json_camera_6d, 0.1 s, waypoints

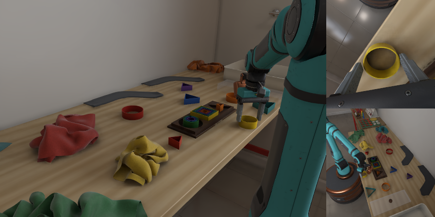R 337 37 1031, -3 92 39, -98 4 -18, 75. Camera 462, 3 -92 -39
{"arm": {"position": [0.337, 0.037, 1.031], "rotation": [0.182, 0.386, -0.904, -0.983, 0.044, -0.179], "gripper": 0.075}}

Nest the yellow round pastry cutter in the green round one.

{"arm": {"position": [0.337, 0.044, 1.034], "rotation": [0.189, 0.391, -0.901, -0.981, 0.046, -0.186], "gripper": 0.069}}
